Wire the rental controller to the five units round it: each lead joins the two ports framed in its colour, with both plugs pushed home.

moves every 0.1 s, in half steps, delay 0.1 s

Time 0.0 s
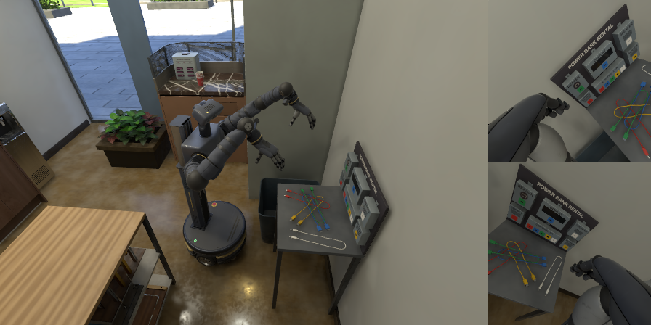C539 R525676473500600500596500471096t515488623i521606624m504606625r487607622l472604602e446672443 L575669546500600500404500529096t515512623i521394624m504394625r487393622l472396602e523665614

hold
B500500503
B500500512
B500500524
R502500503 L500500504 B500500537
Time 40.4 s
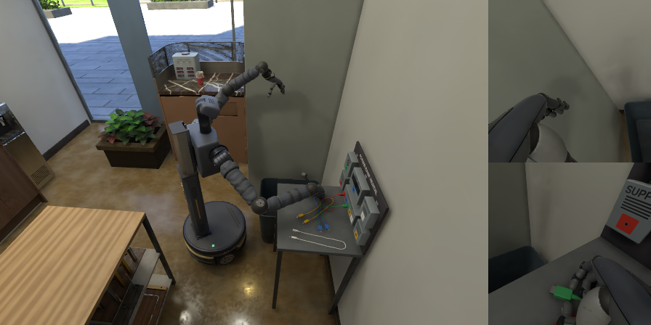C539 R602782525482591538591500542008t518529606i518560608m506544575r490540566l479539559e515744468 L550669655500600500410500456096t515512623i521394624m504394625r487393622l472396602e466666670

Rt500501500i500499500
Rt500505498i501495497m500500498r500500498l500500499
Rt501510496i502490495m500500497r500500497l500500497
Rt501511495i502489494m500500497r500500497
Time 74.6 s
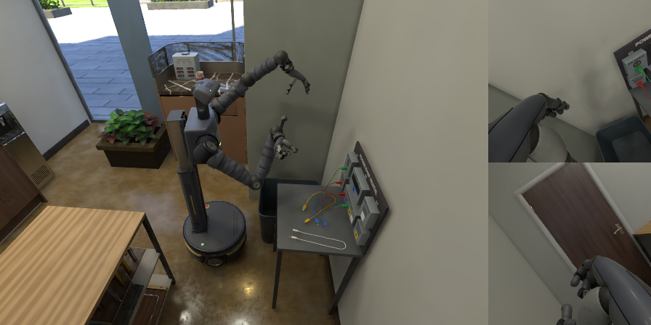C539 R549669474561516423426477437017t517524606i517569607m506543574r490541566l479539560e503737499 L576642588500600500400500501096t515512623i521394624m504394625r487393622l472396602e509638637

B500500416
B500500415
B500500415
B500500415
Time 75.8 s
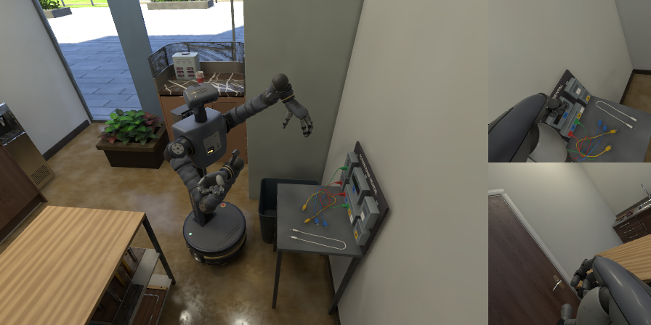C539 R456669415496516401403477500017t517524606i517569607m506543574r490541566l479539560e439737464 L551642484500600500425500566096t515512623i521394624m504394625r487393622l472396602e533638565

B500500450
B500500457
L502500503 B500500464
B500500471
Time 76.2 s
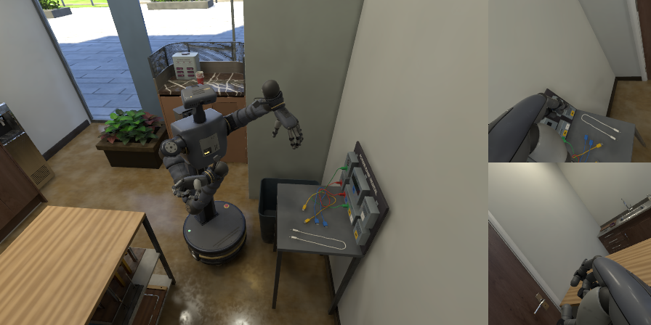C539 R434669412482516403404477514017t517524606i517569607m506543574r490541566l479539560e425737463 L537642467500600500435500576096t515512623i521394624m504394625r487393622l472396602e531638551

R504500502 B500500478
B500500486
R503498501 L502498503 B500500493
R503498501 B502500494
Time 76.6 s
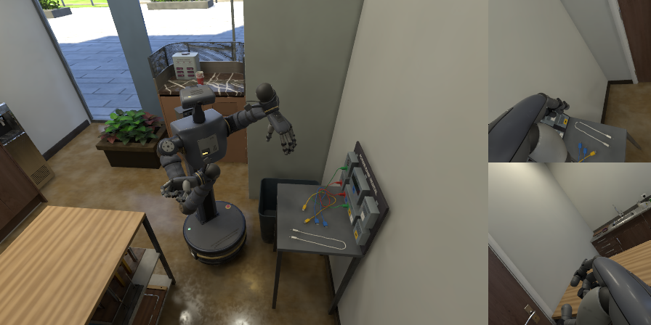C539 R425669412477516404405477519017t517524606i517569607m506543574r490541566l479539560e420737463 L531642461500600500440500580096t515512623i521394624m504394625r487393622l472396602e530638546

B508499487
B516499475
R498504492 L499504491 B523499465
R497506490 B529498455
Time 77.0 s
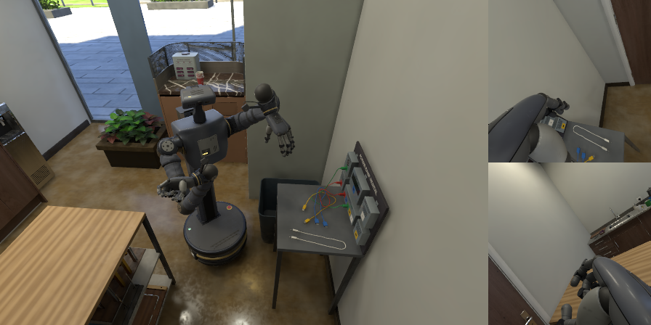C539 R419669410471516406406477525017t517524606i517569607m506543574r490541566l479539560e417737459 L528641453500600500444500583096t515512623i521394624m504394625r487393622l472396602e532638534

L498504492 B535498446
R497500499 B540497439
R497500499 B544497433
L498500497 B547497427
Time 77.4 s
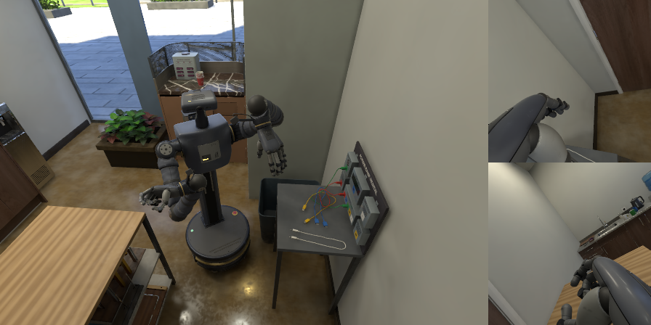C539 R399669399455516412411477541017t517524606i517569607m506543574r490541566l479539560e405737448 L514642423500600500460500591096t515512623i521394624m504394625r487393622l472396602e532638501

B550496424
B551496420
B550496421
B548496425
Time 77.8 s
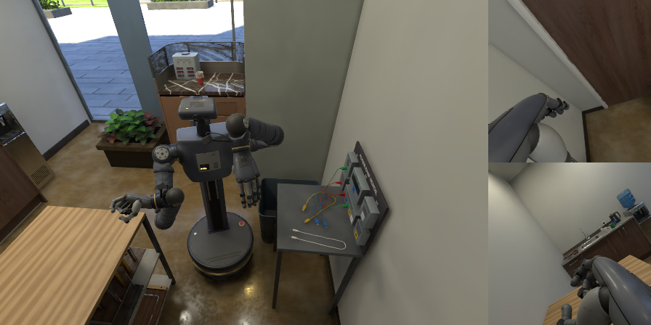C539 R371669390436516425423477560017t517524606i517569607m506543574r490541566l479539560e388737437 L488642386500600500482500598096t515512623i521394624m504394625r487393622l472396602e524638459

B546496428
B543497433
B539497440
B534498447
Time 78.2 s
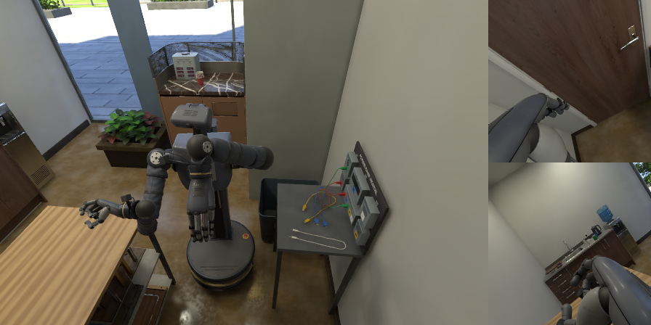C539 R344669389422516440438477575017t517524606i517569607m506543574r490541566l479539560e371737431 L458642360500600500503500600096t515512623i521394624m504394625r487393622l472396602e508638424

L502498503 B528498457
B521498467
R505496504 L506496506 B515499477
B507499489
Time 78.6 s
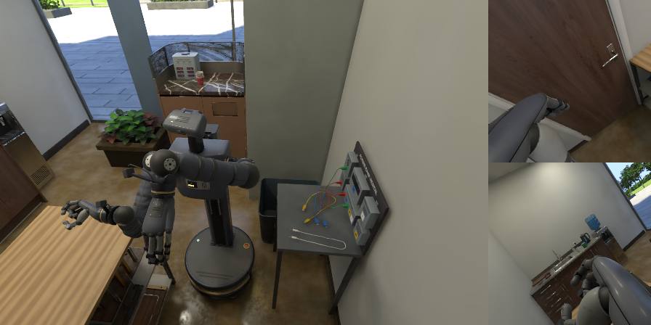C539 R328670391415517450447477582017t517524606i517569607m506543574r490541566l479539560e362737429 L437642348500600500516500599096t515512623i521394624m504394625r487393622l472396602e498638408

R505498501 L506498503
hold
hold
L498500501
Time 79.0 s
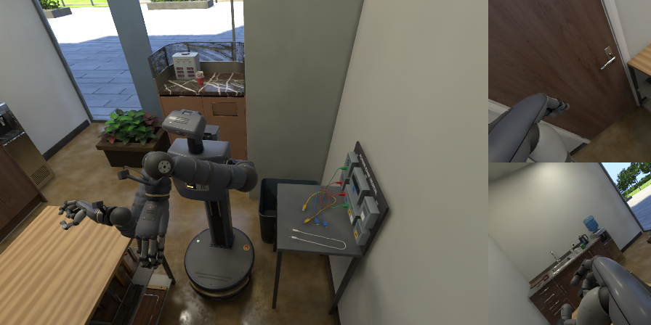C539 R329669391415516451448477582017t517524606i517569607m506543574r490541566l479539560e362737429 L438642348500600500516500599096t515512623i521394624m504394625r487393622l472396602e498638408

hold
R499500498
hold
hold
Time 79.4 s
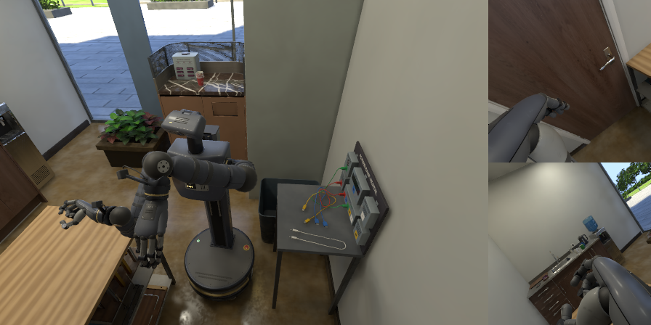C539 R328669391414516451448477583017t517524606i517569607m506543574r490541566l479539560e362737429 L436642347500600500516500599096t515512623i521394624m504394625r487393622l472396602e498638407

hold
B500500500
Lm500502500
Li498500500m500519499r500511501l500502501
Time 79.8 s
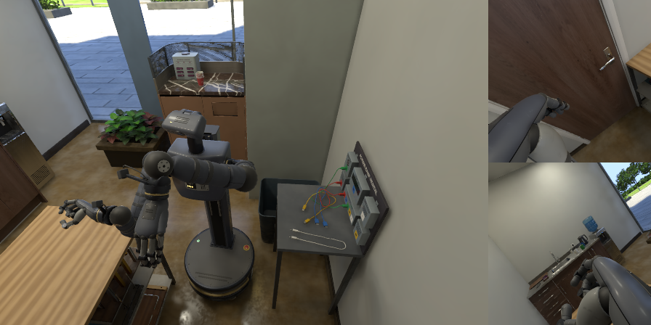C539 R328669391414516451448477583017t517524606i517569607m506543574r490541566l479539560e362737429 L436642348500600500517500599096t515512623i521394624m504394625r487393622l472396602e498638407

Li496500500m500544485r500542494l502524507
Li495500500m502554462r502563467l506554496
Lm502540457r503550448l507560468
Li498500500m502517470l505537455
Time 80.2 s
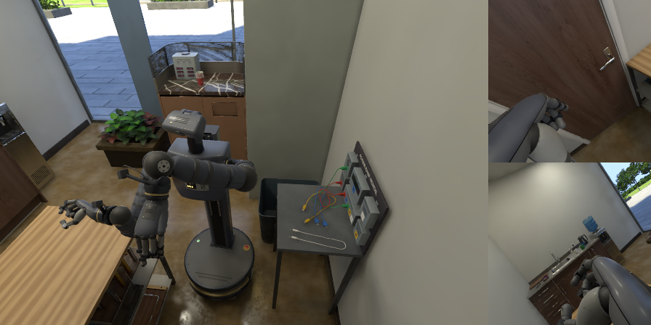C539 R328669391414516451448477583017t517524606i517569607m506543574r490541566l479539560e362737429 L437642348500600500517500599076t515512623i517395624m505448598r489451601l476439605e498638407

Ll501510465
Lm500501494l500500486
Lm500500495r500499495l500499494
Le496508493
